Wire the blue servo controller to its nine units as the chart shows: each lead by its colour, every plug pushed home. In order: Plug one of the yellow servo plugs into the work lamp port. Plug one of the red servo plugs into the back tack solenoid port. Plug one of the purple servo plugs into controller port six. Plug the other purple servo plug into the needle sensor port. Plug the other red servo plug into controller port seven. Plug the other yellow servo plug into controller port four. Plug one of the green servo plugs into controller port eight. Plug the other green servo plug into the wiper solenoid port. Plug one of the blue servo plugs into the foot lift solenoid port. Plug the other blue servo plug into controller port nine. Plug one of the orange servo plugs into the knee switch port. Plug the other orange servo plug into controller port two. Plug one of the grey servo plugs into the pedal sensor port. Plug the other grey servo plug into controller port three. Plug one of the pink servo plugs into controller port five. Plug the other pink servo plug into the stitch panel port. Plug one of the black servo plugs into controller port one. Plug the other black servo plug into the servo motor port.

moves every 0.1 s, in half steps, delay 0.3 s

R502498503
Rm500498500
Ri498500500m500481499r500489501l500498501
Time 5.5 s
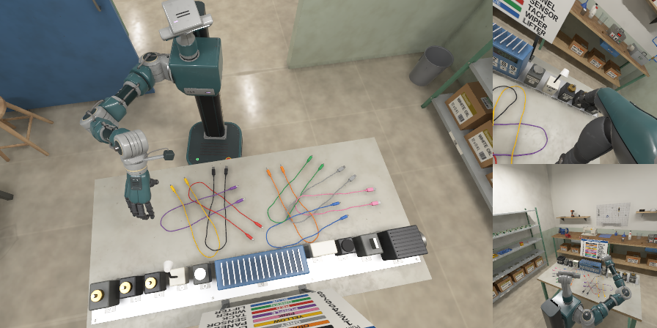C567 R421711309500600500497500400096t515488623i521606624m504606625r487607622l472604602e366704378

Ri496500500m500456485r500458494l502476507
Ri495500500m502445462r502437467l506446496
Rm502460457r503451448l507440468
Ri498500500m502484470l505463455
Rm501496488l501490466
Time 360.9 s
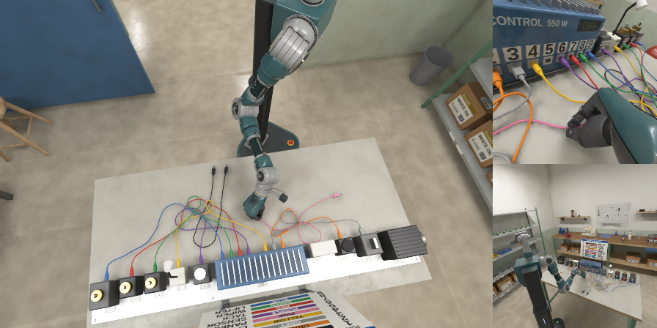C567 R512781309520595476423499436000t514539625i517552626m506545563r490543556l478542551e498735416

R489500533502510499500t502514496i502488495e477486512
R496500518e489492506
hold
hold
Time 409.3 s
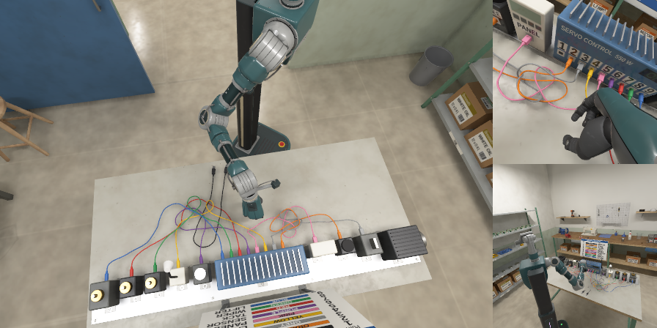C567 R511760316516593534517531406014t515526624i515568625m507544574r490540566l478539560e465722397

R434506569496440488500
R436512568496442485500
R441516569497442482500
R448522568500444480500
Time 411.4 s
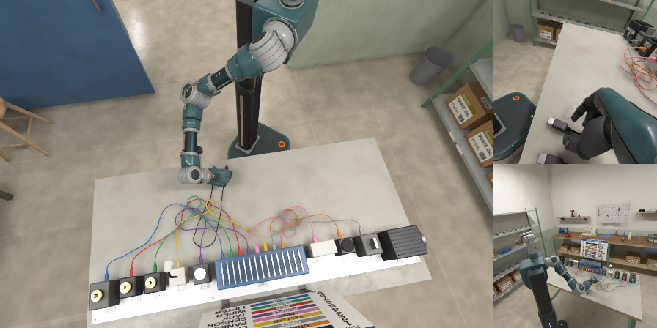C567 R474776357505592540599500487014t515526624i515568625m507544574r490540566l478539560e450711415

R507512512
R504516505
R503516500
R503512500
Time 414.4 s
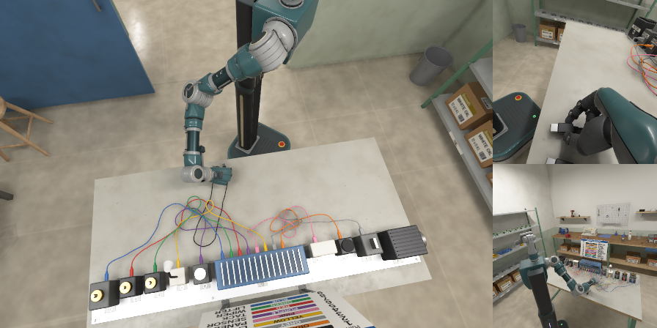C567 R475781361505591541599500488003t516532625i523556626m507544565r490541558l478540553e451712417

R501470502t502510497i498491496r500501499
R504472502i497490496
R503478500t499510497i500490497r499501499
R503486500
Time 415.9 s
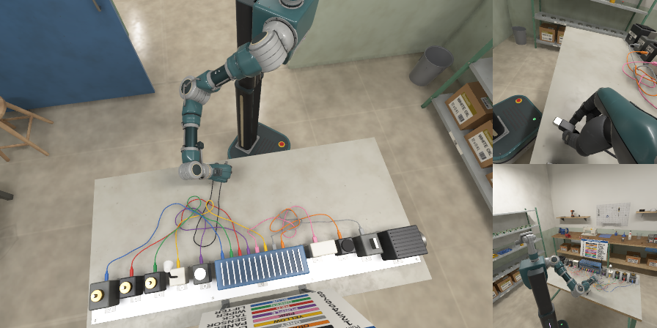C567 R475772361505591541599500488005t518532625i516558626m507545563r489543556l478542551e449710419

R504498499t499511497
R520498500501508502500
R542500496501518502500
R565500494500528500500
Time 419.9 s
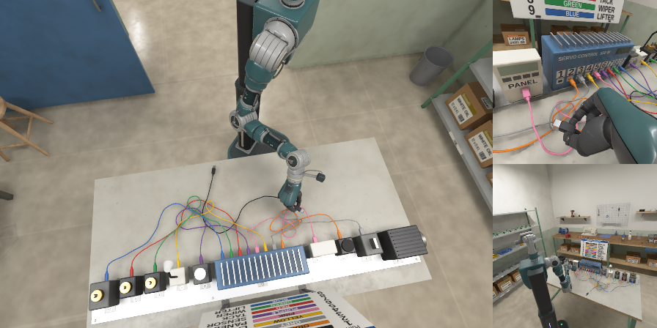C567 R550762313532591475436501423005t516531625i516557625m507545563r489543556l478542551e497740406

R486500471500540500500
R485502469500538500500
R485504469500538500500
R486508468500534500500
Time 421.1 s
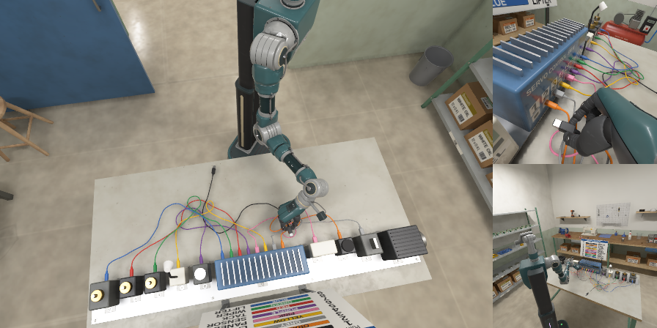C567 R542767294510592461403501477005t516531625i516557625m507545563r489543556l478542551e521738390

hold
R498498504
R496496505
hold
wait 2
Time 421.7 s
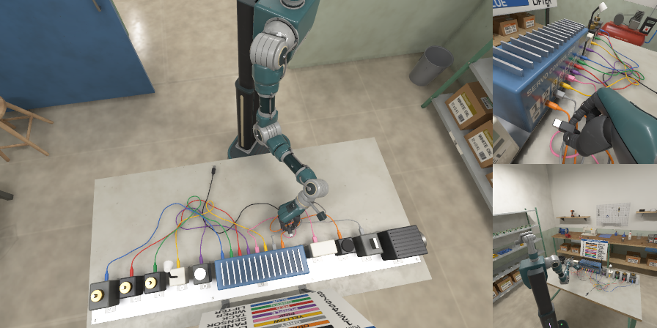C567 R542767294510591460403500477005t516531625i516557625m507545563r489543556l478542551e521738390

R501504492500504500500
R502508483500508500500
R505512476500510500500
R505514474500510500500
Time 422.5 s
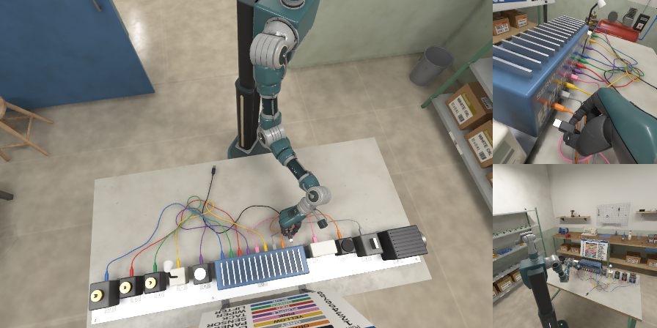C567 R543770288507591460401500484005t516531625i516557625m507545563r489543556l478542551e525736386

R501498494
R502498496
R502498496
R502498496
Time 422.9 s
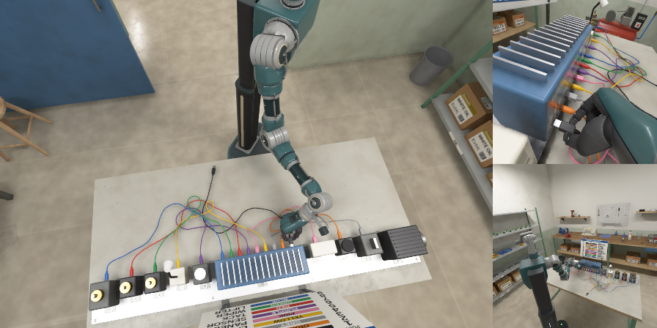C567 R543771284506592460401500486005t516531625i516557625m507545563r489543556l478542551e528734382

hold
Rt503512497i502487496
Rt503514496i502485495
Rt503516496i503483494
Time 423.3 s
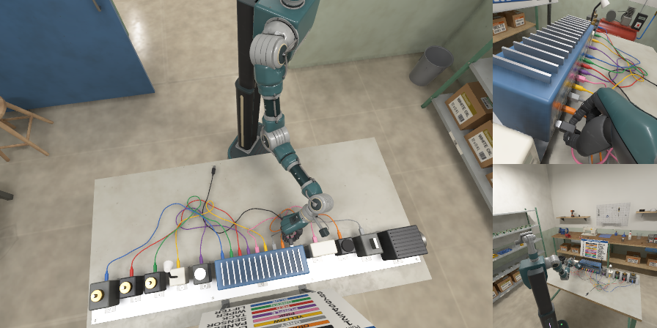C567 R544771283506592460401500486005t516531625i516557625m507545563r489543556l478542551e529734380

Rt503521493i504478491
Rt504533486i506468483m500500501r500500501
Rt505538482i507463478
Rt505539481i508463477
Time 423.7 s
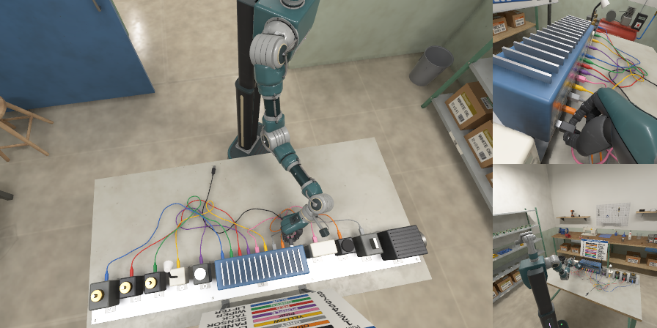C567 R544771283506592460401500486004t516532625i517557626m507545563r489543556l478542551e529733380

R502498499498502501500m500500499r500501499
R502498499498506501500
R503496498499508498500
R502498496499508498500
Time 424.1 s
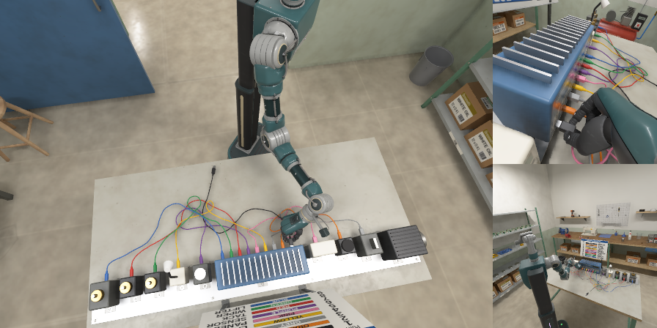C567 R544771283506592460401500486003t516533625i516557625m507545564r490543557l478542551e529733380

R504498495500510500500
R504498492500514500500
R504498492500520500500
R504496489499520498500
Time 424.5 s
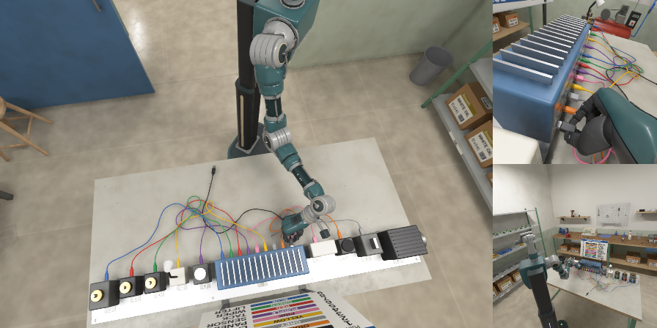C567 R544771282504591460400500491003t515533625i516557625m507545563r490543556l478542551e531732379

R505496486499520498500
R504498485t509537482
R504498482498504501500
R503498480
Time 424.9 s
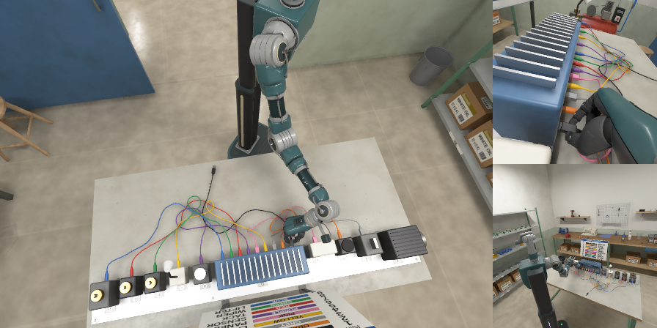C567 R545771281498592460400500505003t513533624i516557626m507545563r490543556l478542551e535729375

R503496480t513535482i509462477
Rt509537482i508462478
hold
hold
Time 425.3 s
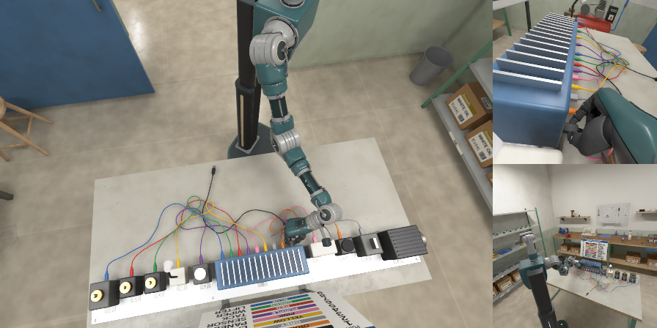C567 R545771279496592460400500509002t510535624i516558626m507545563r490543556l478542551e538727372

R502498496
R500498500t512534483i508461477
R498498504
R496498508t509527489i506469485
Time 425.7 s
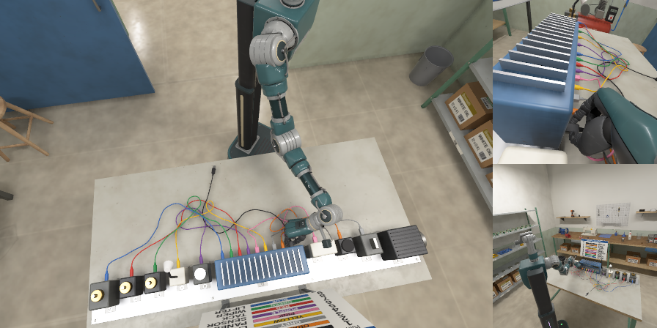C567 R545771279496592460400500509000t508536623i516559626m507545563r490543556l478542551e538726372

Rt502510497i501489496
Rt499500500i500501500
Rt499500499i500502500
Rt500499499i500502500
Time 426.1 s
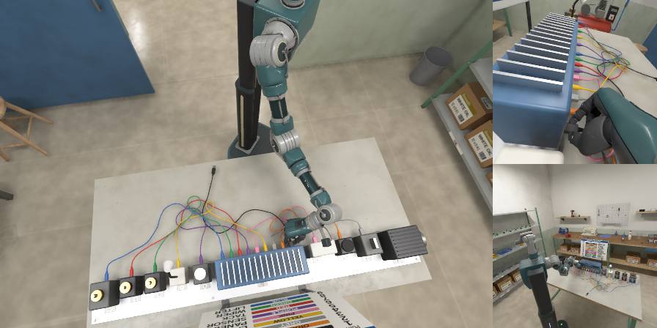C567 R545771279497591460400500508002t509535623i516558626m507545563r490543556l478542551e538727373

Ri500502500
Rt501496500i499505499m500500502r500499501l500499501
Rt504495501i499504499r500500503
Rt505496501m500499507r500499505l501498505
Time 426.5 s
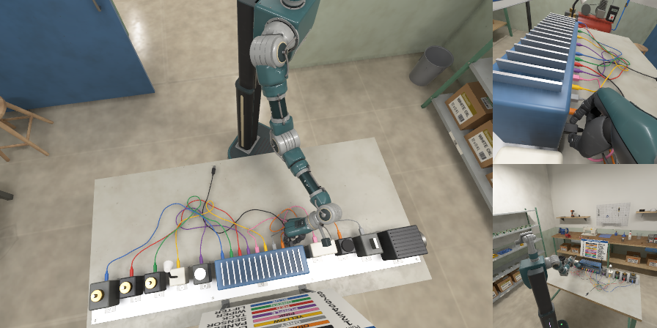C567 R545771280497591460400500508006t508533623i516561626m507545563r490543556l478542551e537728373

R500498503t505499501i499500500m500499504r500497505l501499504
R499496506i500499500m500498505r500498505
R498478514t502501500m500499504r500499504l501499503
R493460528499498498500
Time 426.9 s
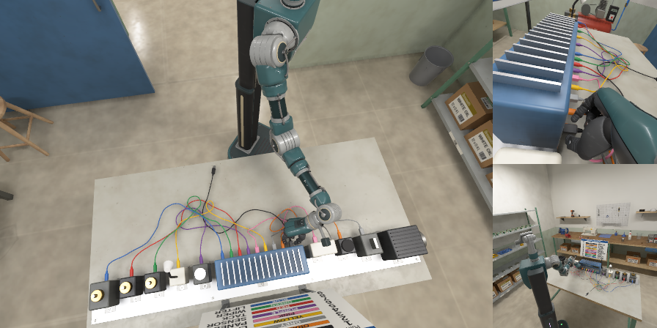C567 R544771280497591460400500508012t512528624i515566625m507544567r490542560l478540554e537728373

R480454547502488496500r500500502l501499502
R464462562506474491500t500499500i500501500m499501502r500500502l500500502e438542554
R448474564510458487500e413542560
R439484555515446484500t500498500i500502500e400534557
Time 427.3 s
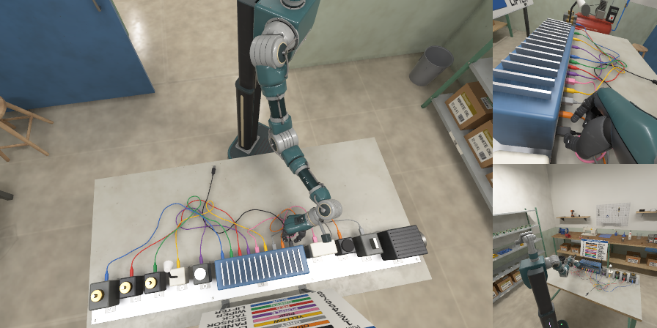C567 R544765283498591459400501507010t515529624i515565625m507542572r490540565l479539558e536729376

R436492548515438484500m500501501e398522551
R437494542515436486500t501498500i500501500e398510543
R439496542516436491500e399500538
R439494542517436492500t500499500e399490532
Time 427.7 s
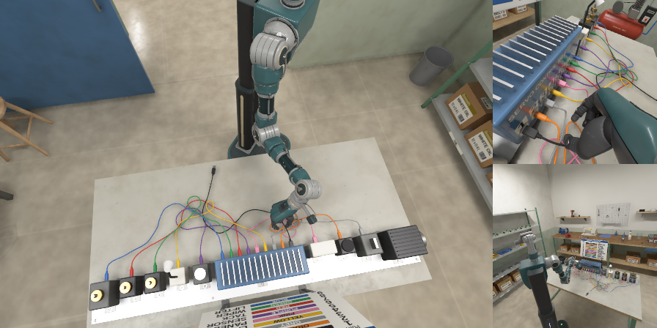C567 R533761296518594470404511476013t515527624i515567625m506543573r490540566l479539559e520738388

R439494542515436494500
R439496545514434495500
R442498546512434499500
R442498546510434500500
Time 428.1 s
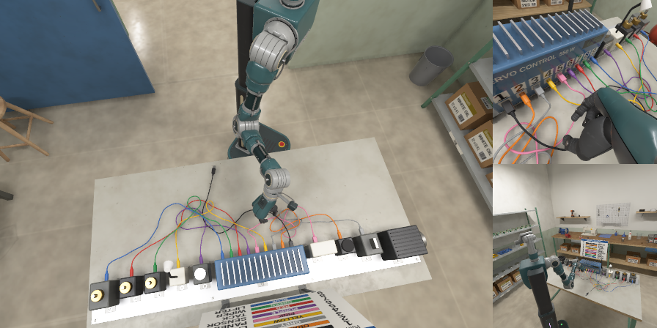C567 R521760305533594494425522438015t515526624i515568625m506544574r490540566l479539559e499738397

R443500545508434501500
R445500546506434501500
R446500548503434500500
R444500549502436499500
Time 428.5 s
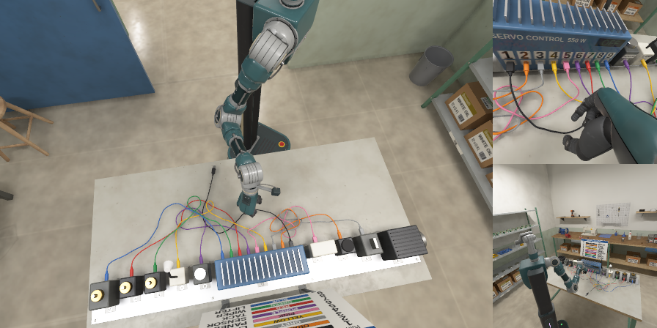C567 R509760315531593518462529412015t515526624i515568625m506544574r490540566l479539559e480733403

R444500549498436497500
R444500549495436496500
R445500551494436495500
R445500551493438490500
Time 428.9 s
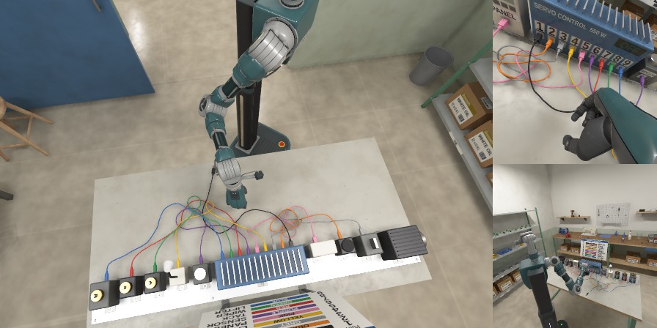C567 R496760325519593532505531405015t515526624i515568625m506544574r490540566l479539559e465725410

R444502549493438488500
R445506551495438486500
R447512549496438485500
R446516548497440482500
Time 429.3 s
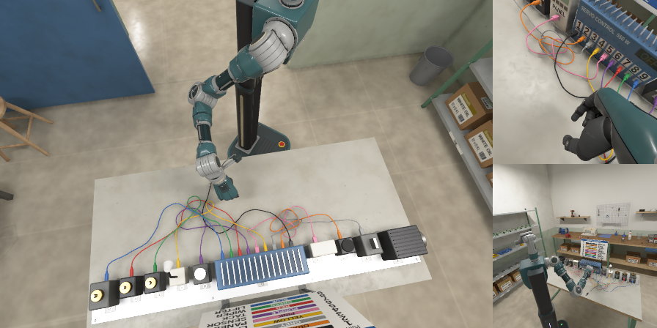C567 R484760335510594534548525416015t515526624i515568625m506544574r490540566l479539559e456717418

R447520547498440481500
R448524544500442480500
R453526540503446480500
R459528535504452482500
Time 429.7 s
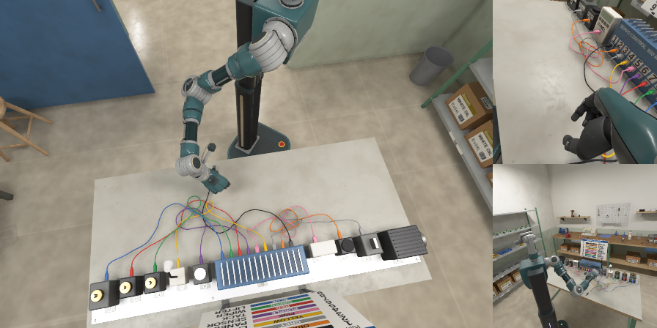C567 R472763345506594534582515444015t515526624i515568625m506544574r490540566l479539559e450711421

R469532528505462486500
R477536522504470489500
R488536514504482495500
R496530505
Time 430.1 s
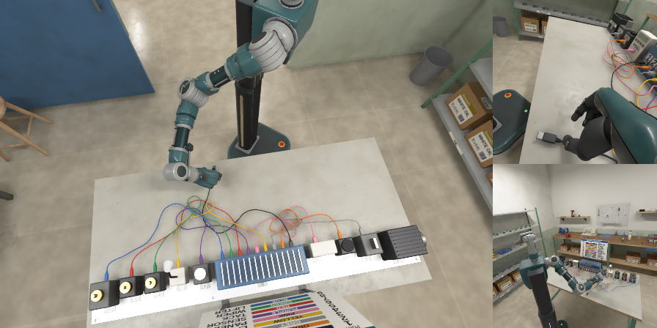C567 R462768353506592538597503478015t515526624i515568625m506544574r490540566l479539559e448708416

R503518500
hold
hold
R501498502
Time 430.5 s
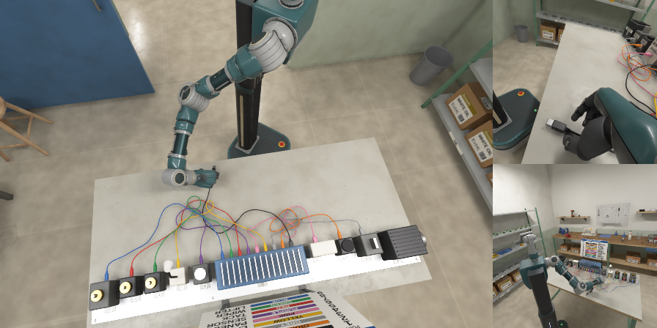C567 R459775356505591541599500489015t515526624i515568625m506544574r490540566l479539559e449709411

R502498503
R506502511500498500500
R509506518
R510510520498498501500
R509510518498498501500
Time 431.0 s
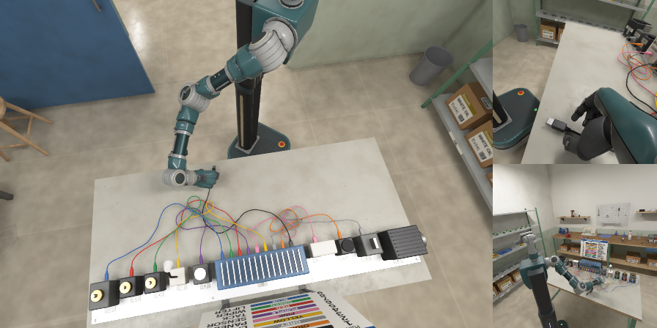C567 R459776356505591541599500488015t515526624i515568625m506544574r490540566l479539559e449709411

R507512512
R505516506
R503516500
R503512500
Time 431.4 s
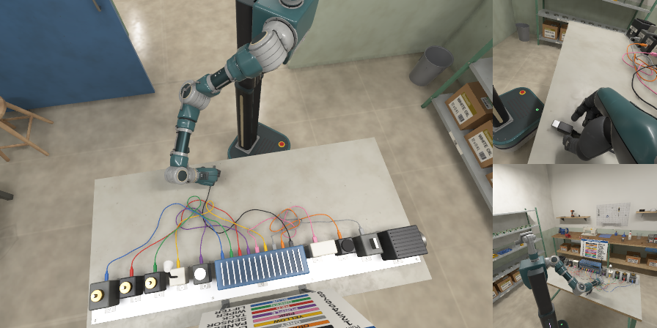C567 R461777359504592540600500490015t515526624i515568625m506544574r490540566l479539559e449710414

R503506500
hold
R501502502t500502500i500497500
Rt500504500i500495500
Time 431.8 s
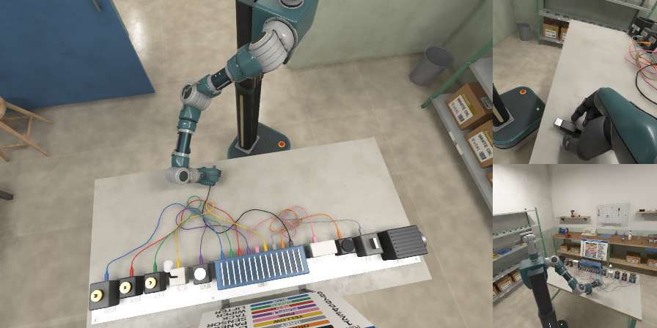C567 R461781360504591540600500490015t515526624i515568625m506544574r490540566l479539559e450711414

Ri500495500
Rt500504500i500494500
Rt499504500i500494500
Ri500493499
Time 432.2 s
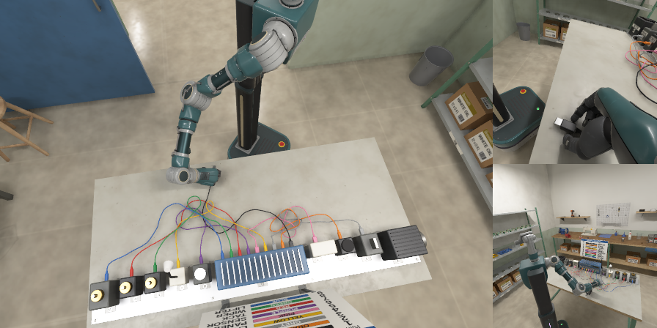C567 R461781360504592540600500490012t515527624i515565626m506544574r490540566l479539559e450711414

Rt500503500i501492499
Rt500499500i500497499
Rt500506498i501492497m500500499r500500499l500501499
Rt501514495i503485494m500500497r500500497l501500498
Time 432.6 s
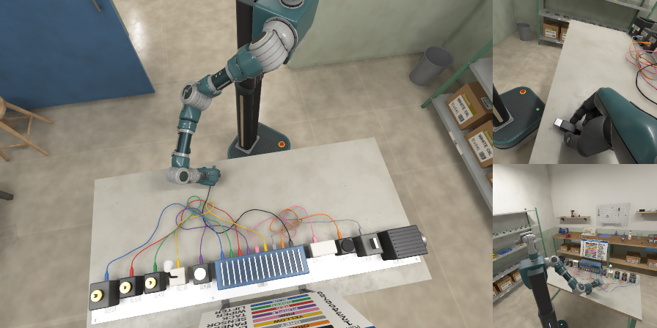C567 R461781360504592540600500490006t515531624i515560626m506544574r490540566l479539559e450711414

Rt502520493i504480492l501500497
R504502502m500500497r500500497l501501497
Rt501518494m500500497r500500497l501500497
Rm500500497r500500497l500500498
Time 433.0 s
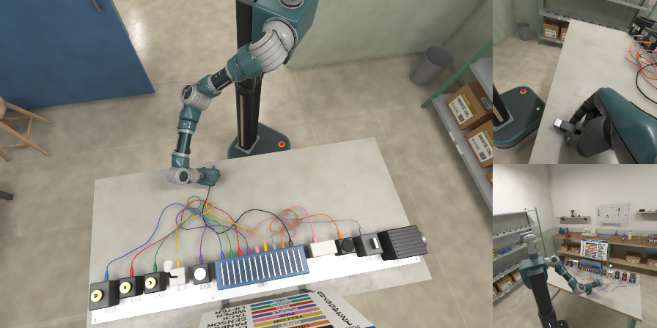C567 R461781360504592540600500490004t516532624i516558625m506544572r490540564l479539558e450711414

Rt502518494m500500497r500500497l500500498
hold
R504496502t503518494m500500497r500501497l500501498
R504488502
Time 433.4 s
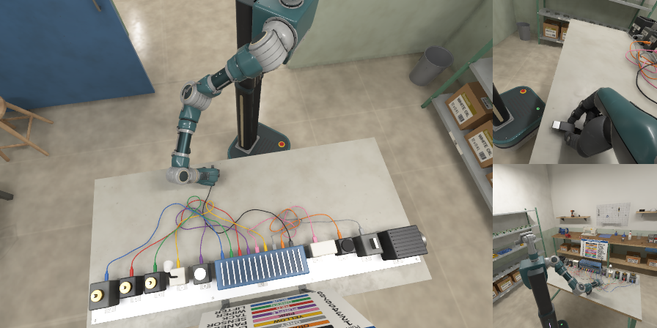C567 R461781360504592540600500490004t515532624i520557625m506544568r490540561l479539555e450711414

R511474502500504500500t504516495i499485494m500500497r500501498l500501498
R524462499500508500500t503510497i497491496r500501498
R553466498500520500500t503508498i498493497m500501498l500501499
R579478496500532500500i500493498r500501499
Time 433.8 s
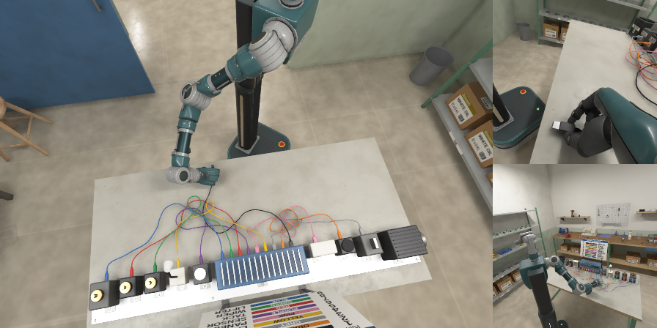C567 R461779360504592540600500490004t515532624i520557625m506544565r490541558l479540552e450711414

R595488497502538499500t501509498i501491498r499501499
R595490494502540499500t501508498i501492498r499501499
R594492490500540500500
R591492482500540500500t500508498e542538533
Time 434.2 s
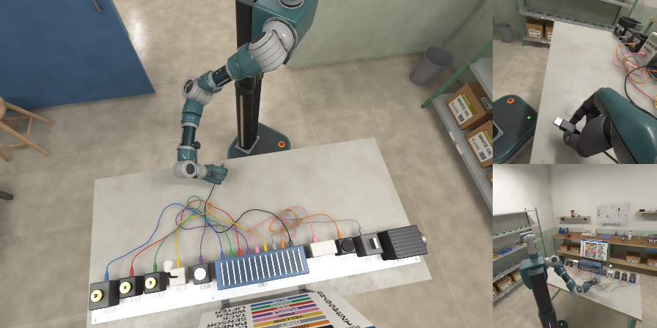C567 R473774359510592539596500474005t517532624i516559625m506545563r490542556l478541551e451712421

R588490474499540498500
R583488468499540498500
R581486465500538500500
R580486463500538500500
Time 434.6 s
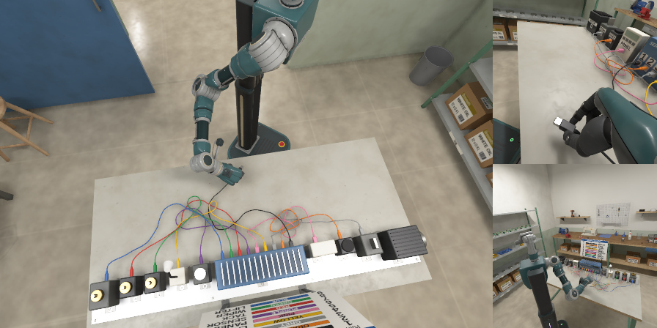C567 R493772356521591535585501447005t517532624i516559626m506545563r489543556l478542551e458719429

R580486460500540500500
R579488459500540500500t500509498i502490497
R577488460500540500500t500508498i502491497e537524493
R574488462498538501500i501491497e518512487
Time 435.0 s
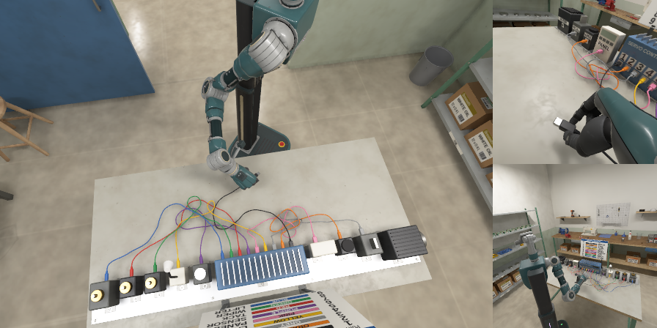C567 R509769348530591528567501426005t517532624i516559626m506545563r489543556l478542551e467725432

R565488467498534501500t500509497e507506482
R556488471499528498500t500511497i502489496e506508481
R542492479499520498500t500509497i502491497r500501500e507508482
R528494487500514500500t500508498e506506488
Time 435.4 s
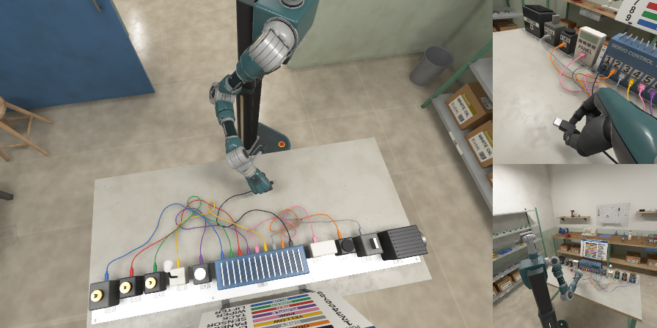C567 R525767340536592519544501410005t517532624i516558626m506545563r489543556l478542551e474730431

R515496494500508500500e504502492
hold
hold
hold
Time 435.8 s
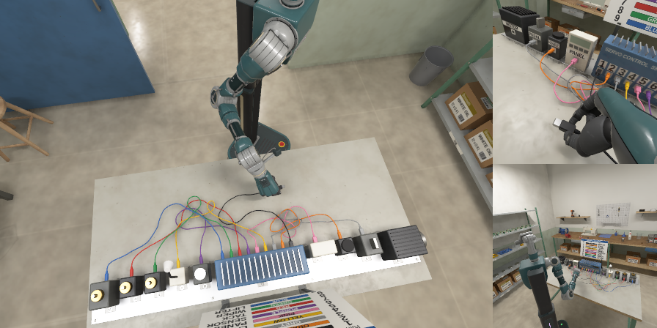C567 R533765335538591513532501405005t516532624i517558626m506545563r490543556l478542551e475731427

hold
hold
R501502502
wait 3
B503502504
